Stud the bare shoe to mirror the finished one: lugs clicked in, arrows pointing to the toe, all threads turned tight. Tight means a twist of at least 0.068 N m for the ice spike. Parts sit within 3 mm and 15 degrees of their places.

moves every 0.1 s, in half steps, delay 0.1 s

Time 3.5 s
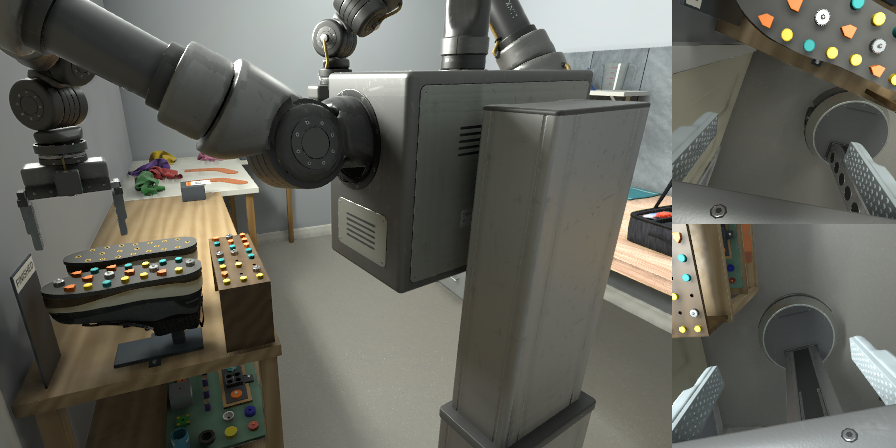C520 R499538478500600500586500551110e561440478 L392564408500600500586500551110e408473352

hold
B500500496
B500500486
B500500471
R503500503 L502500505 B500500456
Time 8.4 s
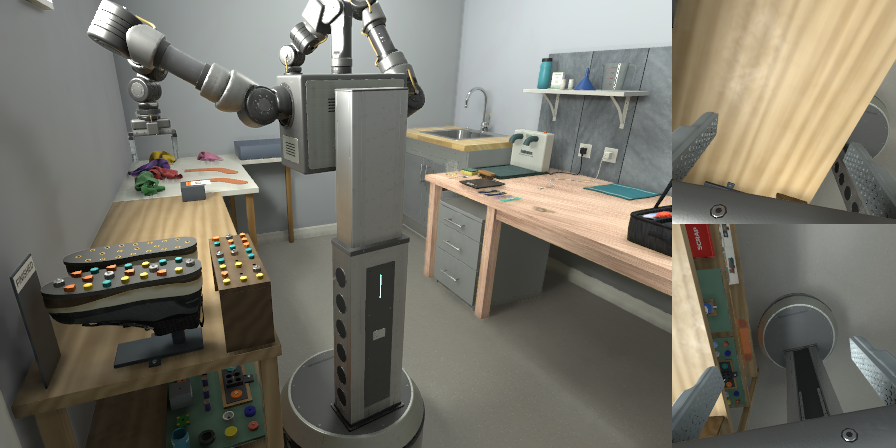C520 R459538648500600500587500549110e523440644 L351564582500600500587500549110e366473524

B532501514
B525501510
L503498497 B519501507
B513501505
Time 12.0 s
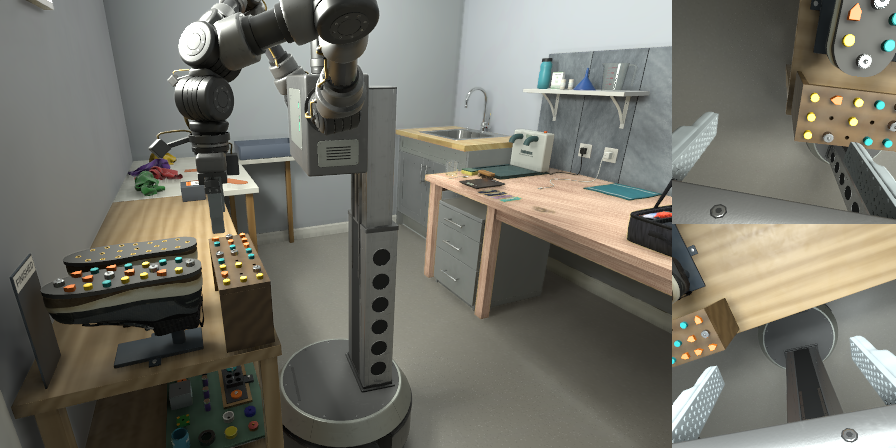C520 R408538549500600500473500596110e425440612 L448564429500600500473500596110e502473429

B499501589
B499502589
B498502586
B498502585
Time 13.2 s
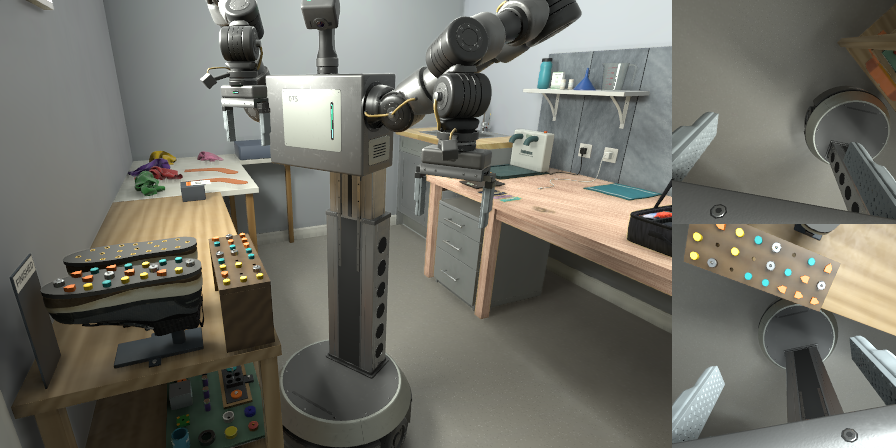C520 R447538497500600500418500558110e421440556 L554564429500600500418500558110e596473464

L497498501 B500502554
R497500501 B500502549
R497500501 B500502544
L498500499 B499502538
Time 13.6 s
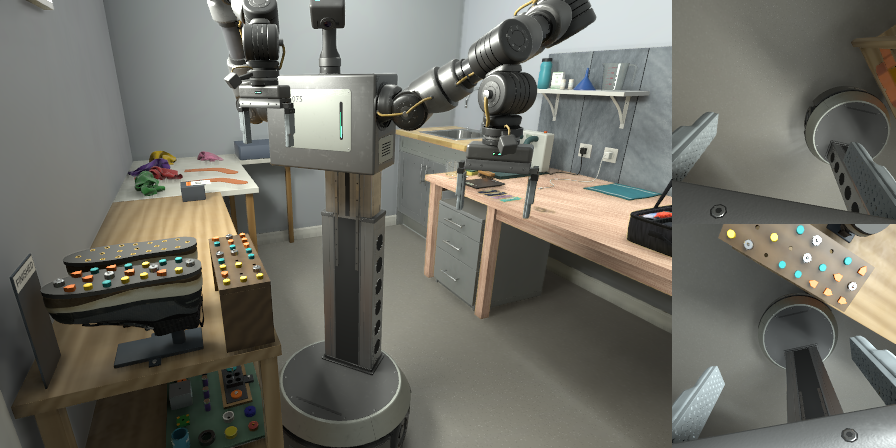C520 R460538490500600500411500545110e426440544 L575564438500600500410500545110e613473480

B499502533
B500502529
B500502526
R498500499 L498500499 B500502518
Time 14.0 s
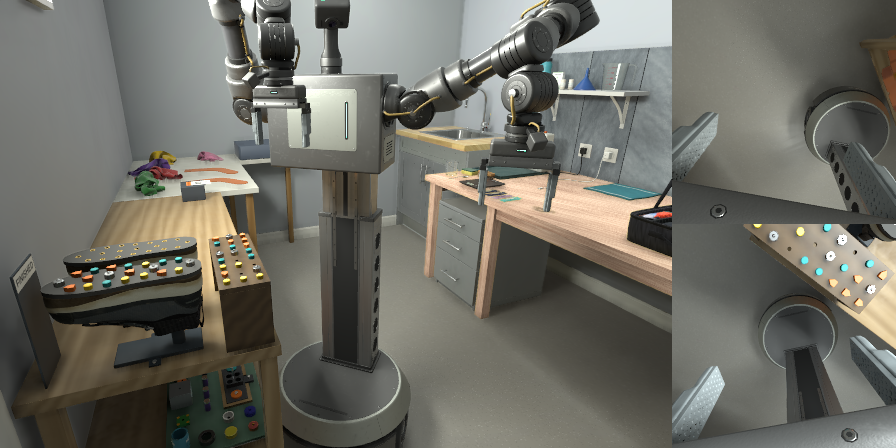C520 R468538487500600500407500536110e429440536 L588564446500600500407500536110e622473492

B499502513
R496500500 B500502508
hold
hold
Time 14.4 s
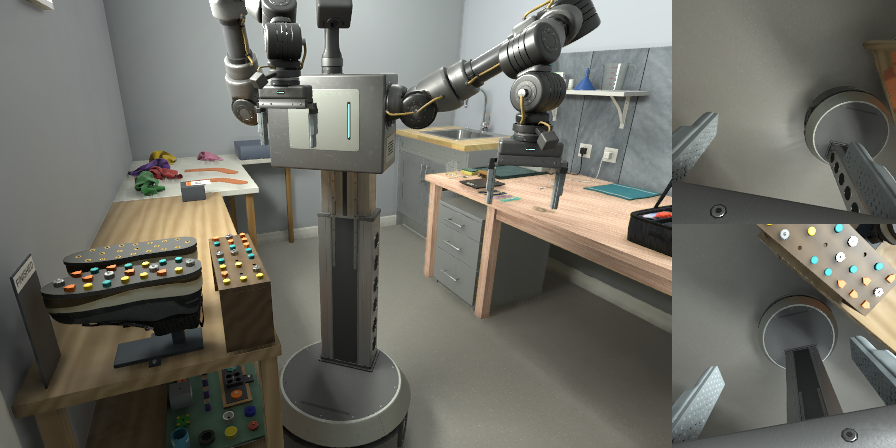C520 R471538486500600500406500533110e431440533 L592564449500600500405500533110e625473497

L498500499
hold
hold
hold
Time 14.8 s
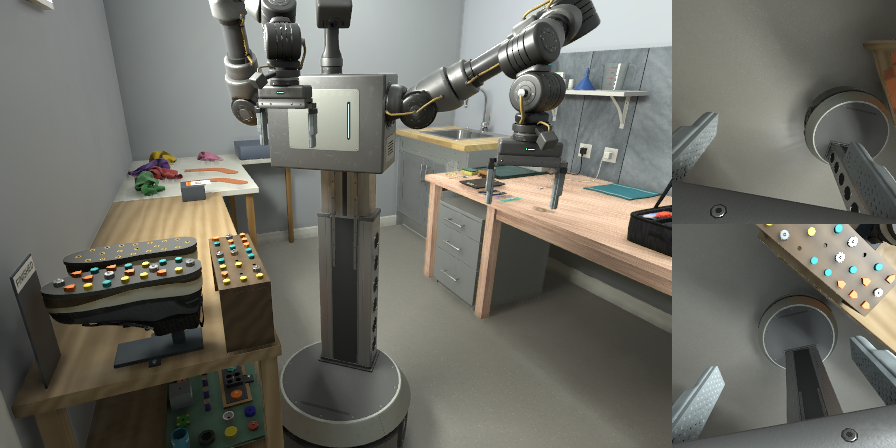C520 R471538486500600500406500533110e431440533 L592564449500600500406500533110e625473496

R494506499500502500460 B500500500
R486516498500506500460
R467538495500512500460
R449560491500520500460
R435582490500524500460
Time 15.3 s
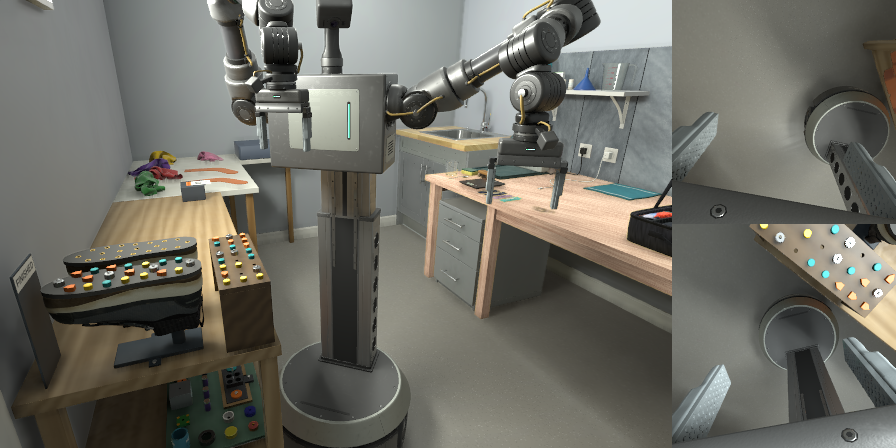C520 R468542485500600500407500537091e429441531 L592564448500600500406500533110e625473496

R429594487500528500460e446548444
R429600487498528499462e428566434
R429600489500528500500e419578435
R427600488500528500500e413590439
